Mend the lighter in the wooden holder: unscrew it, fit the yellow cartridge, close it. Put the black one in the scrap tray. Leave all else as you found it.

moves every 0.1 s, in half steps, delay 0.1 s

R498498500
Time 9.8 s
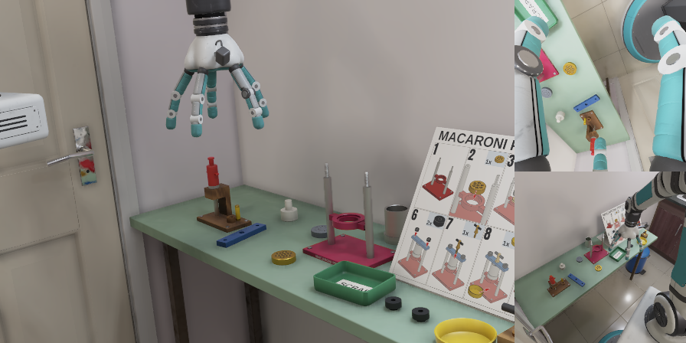C515 R478553549500600500425500566158t500410647i585472647m553573647r447573647l415472647e400425543

R495502512500510500500t500504500i496501500m498497500r502497500l504501500
R493508530500528500500t500507500i493502500m496494500r504494500l507502500
R492514548500540500500t500510500i491503500m494492500r506492500l509503500
R489516558500548500500t500510500i490503500m494492500r506492500l510503500
R489518560500554500500t500509500i490503500m494491500r506491500l510503500
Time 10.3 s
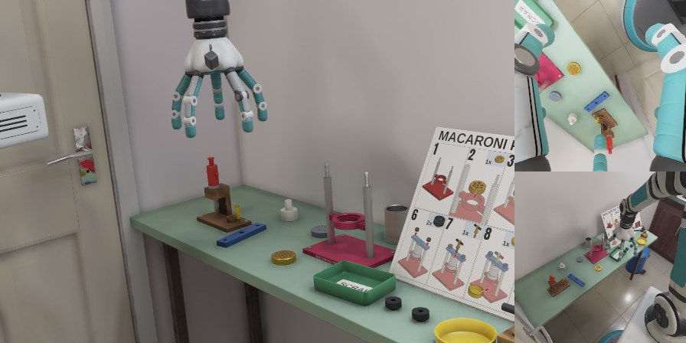C515 R477555558500600500445500583143t500421647i576475647m547564647r453564647l424475647e401426546

R489518560500558500500t500506500i490504500m494491500r506491500l510504500
R489518562502562500500t500505500i490504500m494491500r506491500l510504500
R487518562502566498500t500505500i490504500m493491500r507491500l510504500
R487518560500572500500t500507500i490503500m493491500r507491500l510503500
R489518560500574500500t500508500i489503500m493491500r507491500l511503500
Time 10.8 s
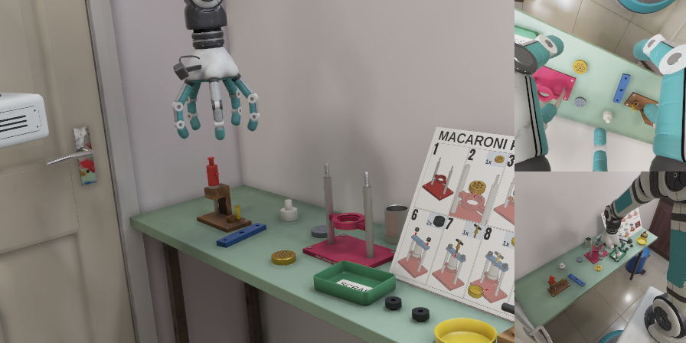C515 R474560573500600500494500600118t500429647i562480647m538553647r462552647l438480647e403427551

R489518560502576500500t500508500i489503500m493491500r507491500l511503500
R489518560502580500500t500508500i489503500m493491500r507491500l511503500
R489516560502582500500t500509500i489504500m493491500r507491500l511504500
R489516560500584500500t500509500i489504500m493490500r507490500l511504500
R489516560500586498500t500509500i489504500m493490500r507490500l511504500
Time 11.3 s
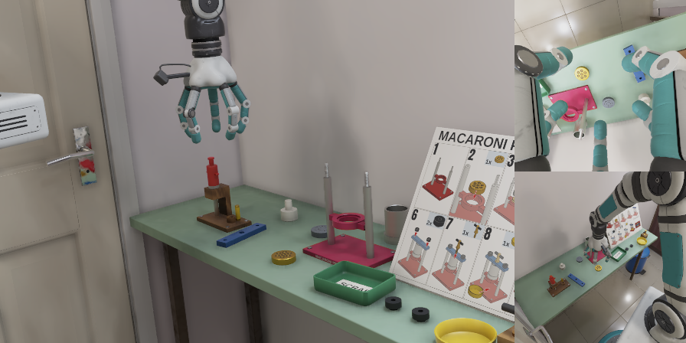C515 R472565590500600500562500578087t500442647i547485647m528540647r472540647l453485647e407430558

R487518560500588498500t500509500i495502500m497495500r503495500l505502500
R487518560502588500500t500510500i495502500m497496500r503496500l505502500
R489518560502588500500t500511500
R489516560502588500500t500504499i493502498m496494498r504494498l507502498
R489516560502588500500t500514495i479506492m488483492r512483492l521506492
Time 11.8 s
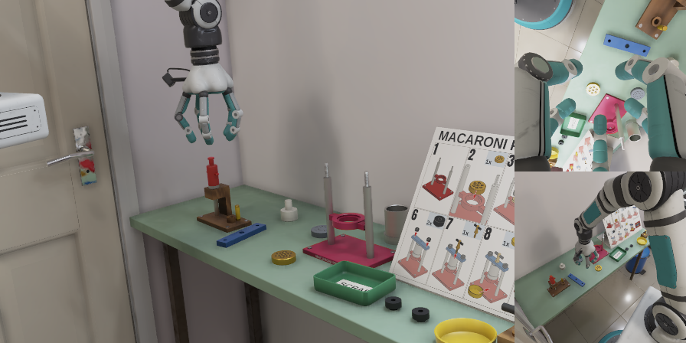C515 R469571607500600499600500509064t500457647i538488647m523532647r477531647l462488647e409434567

R489518560502586500500t500503500i500499500m500501500r500501500l500499500
R489518560500586500500t500506499i495501499m497497499r503497499l505501499
R489518560500584500500t500497503i511497504m507509504r494509504l489497504
R489518558502582500500t500498501m504505502
R489516558502580498500t500498501
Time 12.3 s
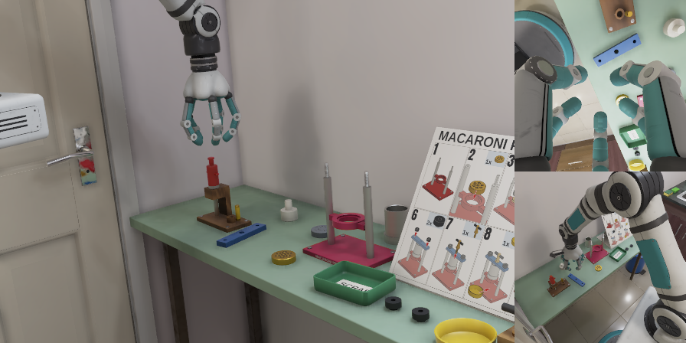C515 R467576623500600499576500435053t500463646i532489646m520527646r481527646l468489646e411440577

R489516560500580498500
R489516560500576500500m501501500r499501500
R489518560502572500500
R489518560502568500500
R489518560502564500500
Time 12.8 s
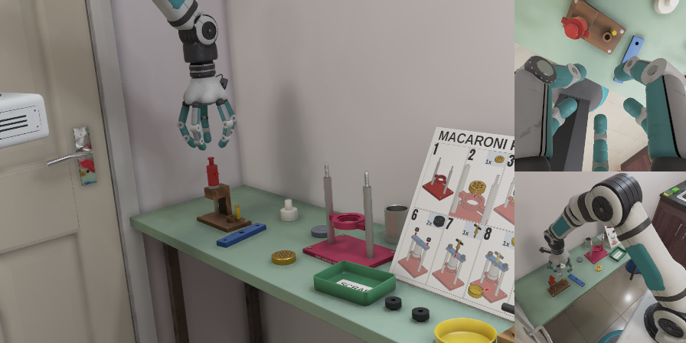C515 R464581640500600500516500401060t500462647i537488647m522531647r478531647l463488647e412447586

R491516558500560500500
R489516558500556500500
R492516554502550498500
R492514544502544498500
R495506528500530500500
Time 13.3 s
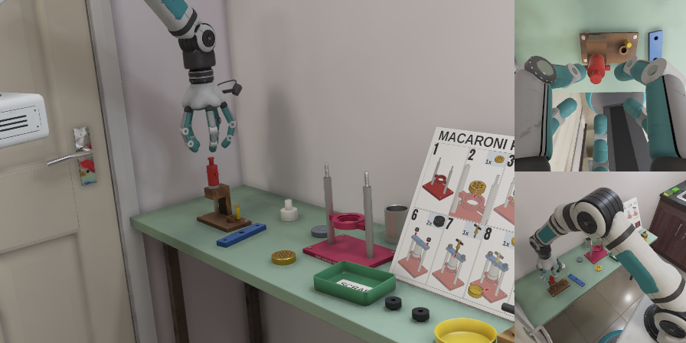C515 R462586656500600500465500406061t500462647i537488647m523531647r478531647l463488647e412455595

R498500510500514500500
hold
R500498496502500500500
hold
hold
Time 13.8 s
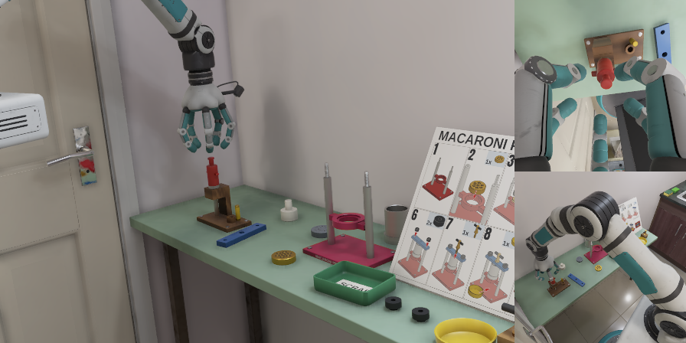C515 R461587659500600500456500410061t500462647i537488647m523531647r478531647l463488647e412458598

R502508494
R505526488
R505540488
R504546490500502500500
R502548492
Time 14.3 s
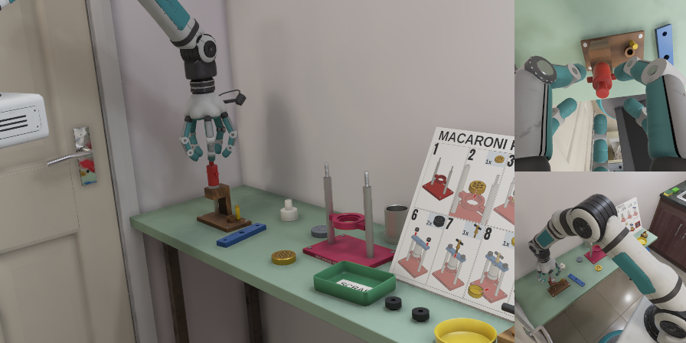C515 R462593657500600500456500410061t500462647i537488647m523531647r478531647l463488647e414460598

R500548496
R498546498
R500544498t500501500i499500500r500499500l501500500
R500536496t500504500i495501500m498497500r502496500l505501500
R500526496t500505500i494502500m497496500r503496500l506502500
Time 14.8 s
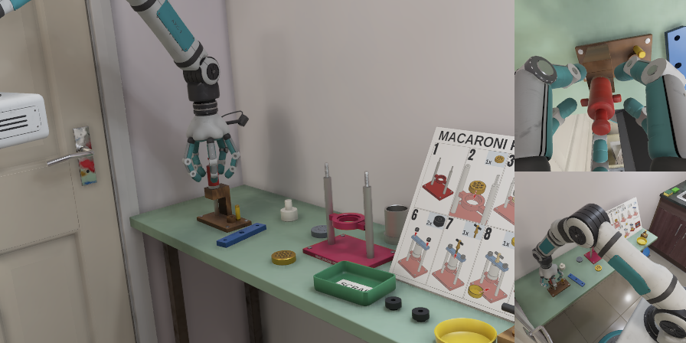C515 R462606657500600500455500411060t500462647i536488647m523531647r478531647l464488647e417469602

R500516496t500505500i494502500m497496500r503496500
R500506498t500505500i494502500m497496500r503496500l506502500
Rt500505500i494502500m497496500r503496500l506502500
Rt500505500i494502500m497496500r503496500l506502500
Rt500505500i494502500m497496500r503496500l506502500
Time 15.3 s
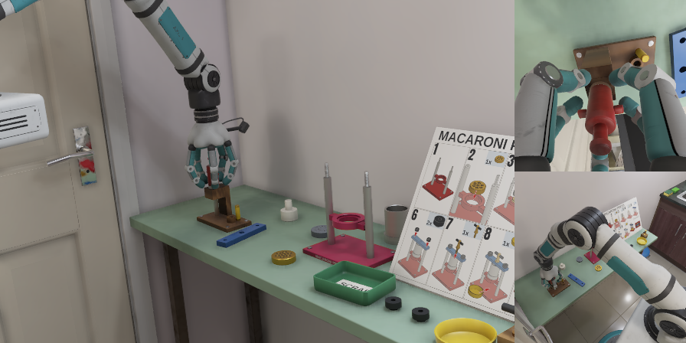C515 R462609657500600500455500411045t500470647i528491647m518525647r482525647l472491647e418471603

Rt500505500i494502500m497496500r503496500l506502500
Rt500505500i494502500m497496500r503495500l506502500
Rt500505500i494502500m497496500r503495500l506502500
Rt500505500i494502500m497496500r504495500l506502500
Rt500505500i494502499m497496500r504495500l506502499
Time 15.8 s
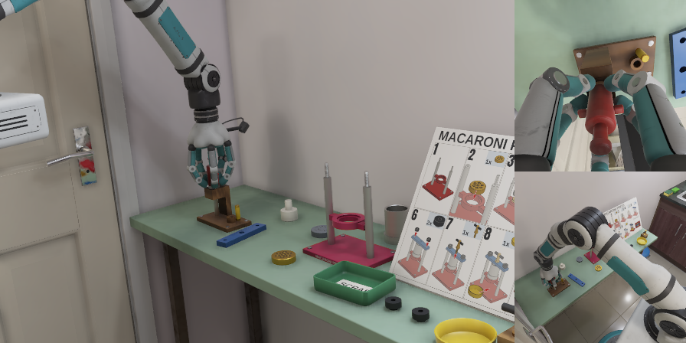C515 R462609657500600500455500411030t500478647i520494648m514520647r486519647l480494647e418471603

Rt500505500i498500499m497495500r504495500l502501499
Rt500501500m497495500r501499500
Rt500504498i491503496m496495497r504494496l508502496
Rt500511493i481506490m491488491r510486490l518505490
R500500498t500518490i474509484m486481485r515480485l526508484
Rt500519489i472509482m485480484r516479483l528509482
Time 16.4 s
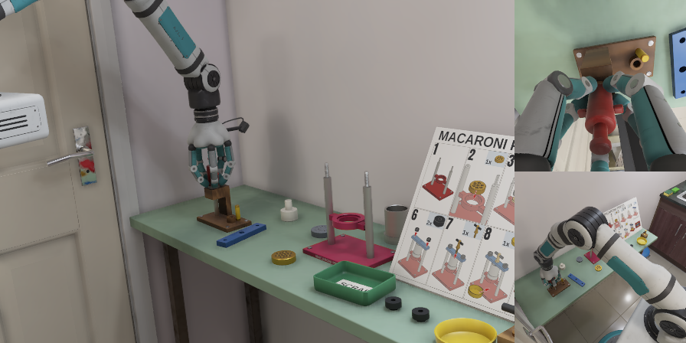C515 R462609657500600500455500411023t500481647i518494648m512516647r488515647l482494647e418471603

Rm485481485
R498496494l527507483
hold
hold
R500496496500490500500
R500496496500478500500
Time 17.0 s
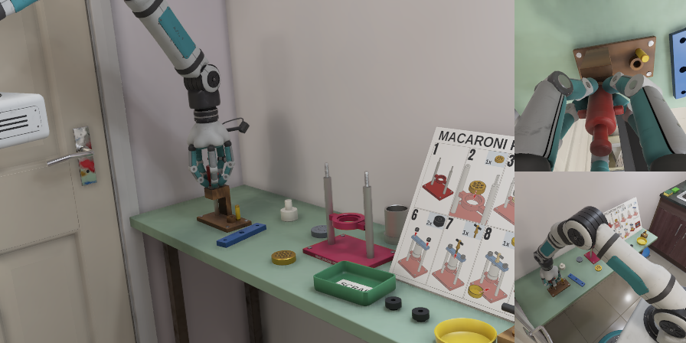C515 R462609657500600500456500410021t500482646i517495647m512515646r488515647l482495647e418471603

R498496496500468500500
R498496496500460500500
R500496496500454500500i472505483r519481484l526510483
R500496496500446500500m488479486l525512483
R498496496500434500500i472503483m490479486r521483484l525514483
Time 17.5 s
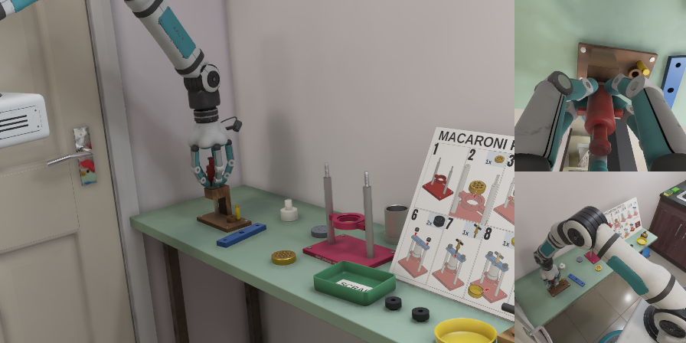C515 R462609657500600500489500401021t500482646i518498647m508517646r485512646l483491647e418471603

R498496496500422500500i472501483m492478486r523484484l524516483
R498496496500408500500i472499483r524485484l524517483
R498496494500396500500i472498483m493477486r525485484l524518482
R498496494498392500500
R500496496498392500500i472505482m485481485r518481484l526509483
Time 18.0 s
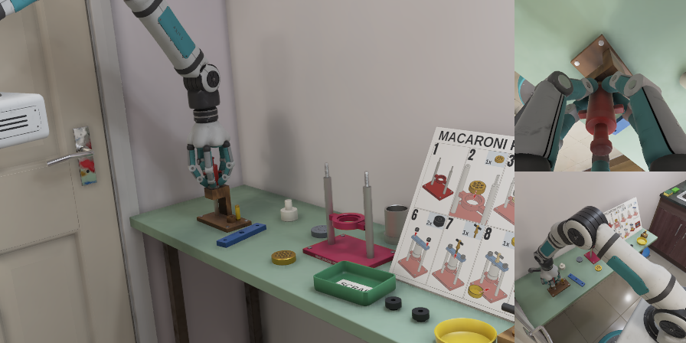C515 R462609657500600500563500422021t500482646i517491648m515513646r492516646l483498647e418471603

R502496498500392500500i473510482m480484485r512478485l525503484
R502496498500394500500i473512482m477486485r509477485l525500485
R502496498500394500500
R500496498500394500500i473512482l526502484
R500498498500394500500
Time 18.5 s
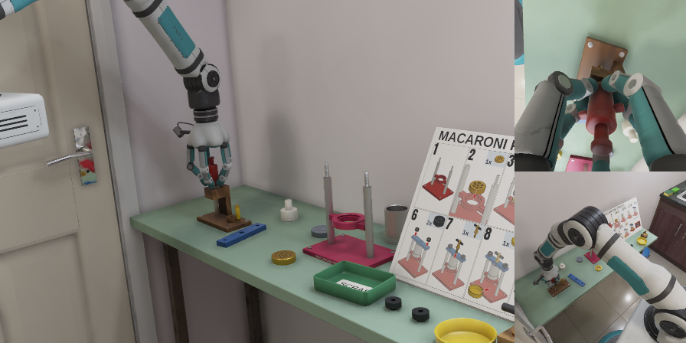C515 R462609657500600500600500510021t500482646i517493648m513514646r490515647l483496647e418471603

R500498496500394500500
R500498496500394500500i472508482m483482485r516479484l527506483
R500498496500394500500
R500496496500394500500i472504482m486480485r519482484l526509483
R500498498500394500500
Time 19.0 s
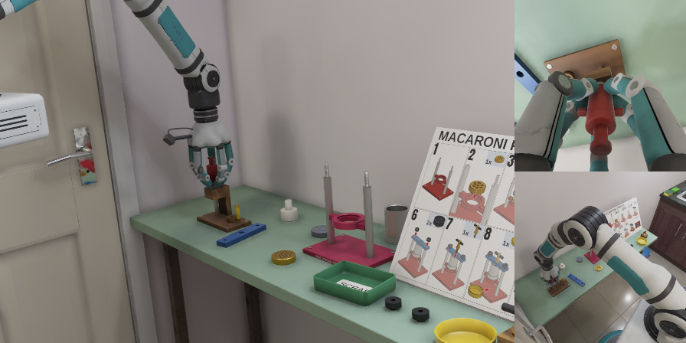C515 R462609657500600500547500588021t500482646i518497647m510516646r487514647l483493647e418471603

R500498498500392500500i471503482r520482484l526510483
R500496498500392500500
R498498498500394500500
R498498498500394500500
R498498496500394500500
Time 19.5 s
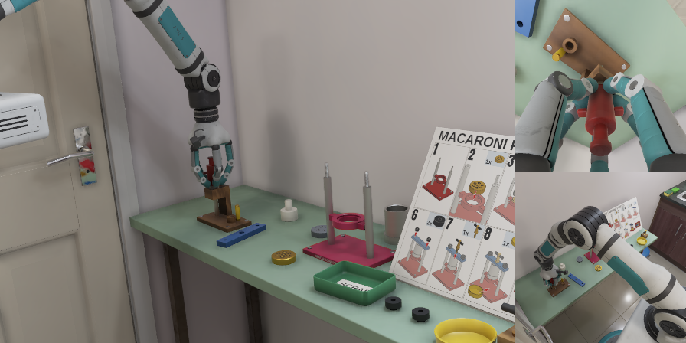C515 R462609657500600500444500583021t500482646i517495647m511516646r488514647l483494647e418471603

R498498496500394500500
R498498496500394500500
R498498496500394500500
R498498496500394500500i471503481m486480485r520482483l526510482
R498498496500394500500
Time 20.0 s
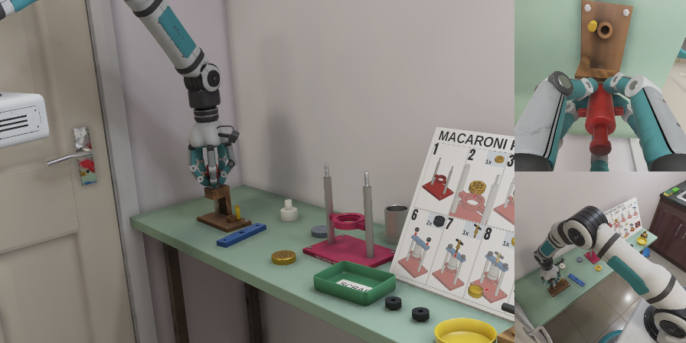C515 R462609657500600500401500510021t500482646i517495647m511516646r488514647l483494647e418471603

R498498496500394500500
R498498496500400500500t500513492i478504487m488486489r514485488l521506487
R498498496500438500500t500505498i493503497m494496497r504494497l508501497
R498496494500478500500t500499500i501502500m498501500r498499500l500498500
Rm499502500r498500500
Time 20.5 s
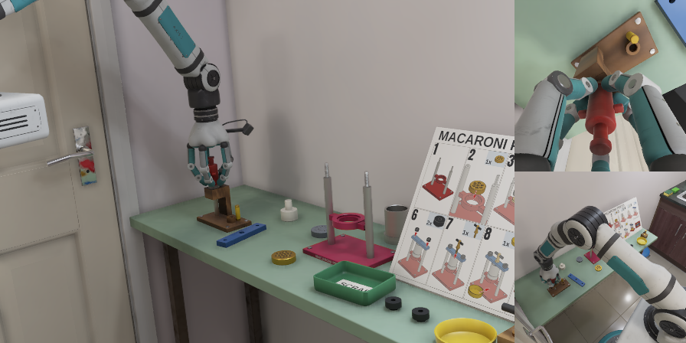C515 R462609657500600500421500438023t500480647i518493648m513515647r489516647l481495648e418471603

R500498496i500501500l500499500
Rt500500499i500501499m499502499r499501499l500500499
Rt500498499i503500499m501503499r498502499l498499499
Rt500494499i508499498m503507499r496506499l493497498
Rt500489499i512498498m505508500r495507500l489495498
R500498498500500500500t500489500i511497499m506509501r494509500l489496499
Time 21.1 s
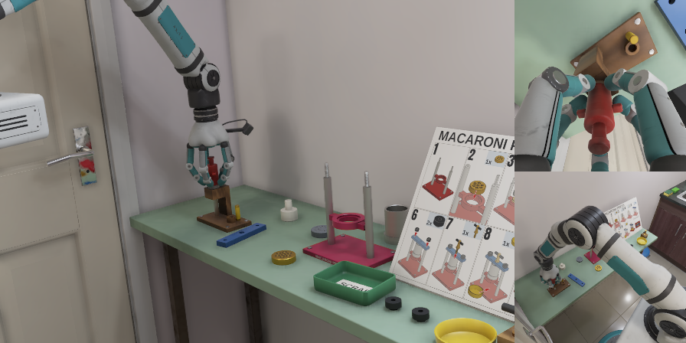C515 R462609656500600500421500438033t500476646i523492647m515520645r485519646l477493647e418471603

Rt500493500i507498500l493497500
R500498498500506500500t500498501m502503501l497499501
R500498496500544500500
R500498496500584500500
R500498498500602500500
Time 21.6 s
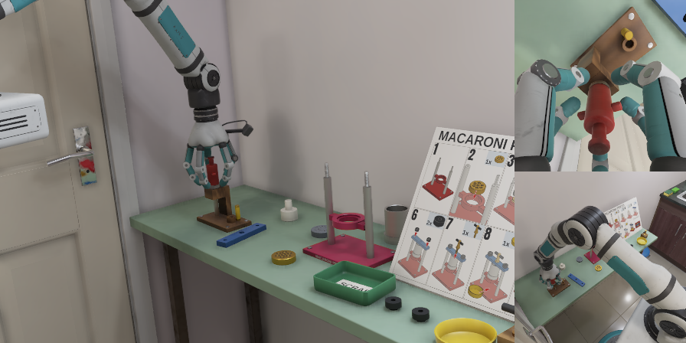C515 R462609656500600500410500457050t500467647i531490646m519527647r480527646l468490647e418471603

R500498498500606500500
R498498498500608500500
R498498498500608500500
R500498498500608500500
R500498496500608500500
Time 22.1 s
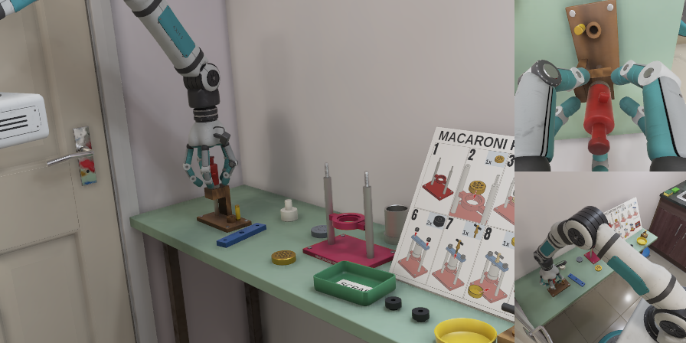C515 R462609657500600500420500560050t500467647i531490646m519527647r480527646l468490647e418471603

R500498496500608500500
R500498498500606500500
R500498498500606500500
R500498498500608500500
R500498498502608500500
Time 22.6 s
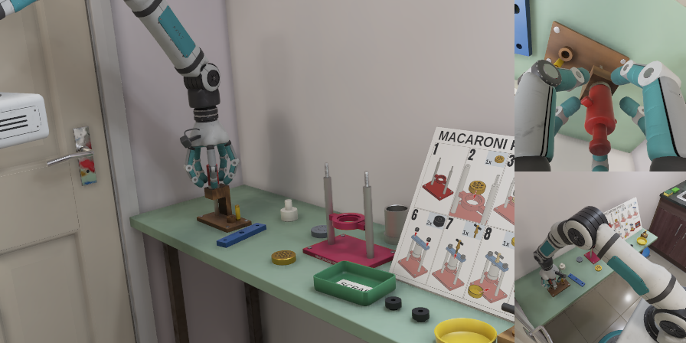C515 R462609657500600500506500600050t500467647i531490646m519527647r480527646l468490647e418471603

R500498498502608500500
R500498496500608500500
R500498496500608500500
R500498498500606500500
R500498498500606500500
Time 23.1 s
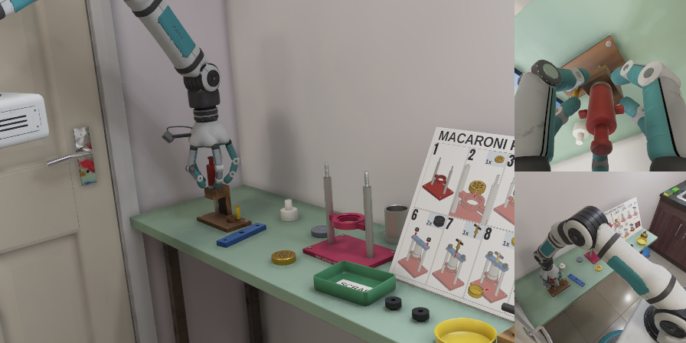C515 R462609656500600500587500549050t500467647i531490646m519527647r480527646l468490647e418471603

R500498498500608500500
R500498496500608500500
R500498496500608500500
R500498496500608500500
R500498498502608500500t500502500i500500501m499498500l502501500
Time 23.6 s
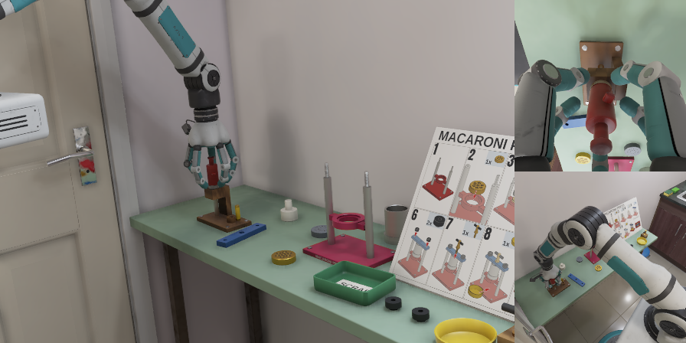C515 R462609656500600500593500462050t500467647i531490646m519527647r480527646l468490647e418471603

R500498498502606500500t500505500i496501501m497496500r503497501l505502500
R500498498500606500500t500505500i496501500m497495500r503497500l505502500
R500498498500608500500t500505500i494502500m497495500r503496500l505502500
R498498498500608500500t500505500i494502500m497495500r503495500l505502500
R498496496500608500500t500505500m496495500r503496500l505502500
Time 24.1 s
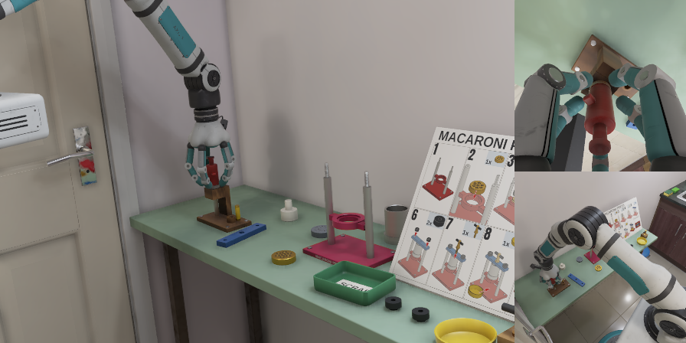C515 R462609657500600500519500402040t500473647i527491647m516522647r483524647l474492647e418471603

R500496496500606500500t500505500i494502500m496495500r503496500l506502500
R500498498500578500500t500505500i494502500m496495500r503496500l506502500
R500498498500536500500t500505500i494502500m496495500r503496500l506502500
Rt500501500i494502500m496495500r503496500l506502500
Ri498500499m499499499r503495500l502500499
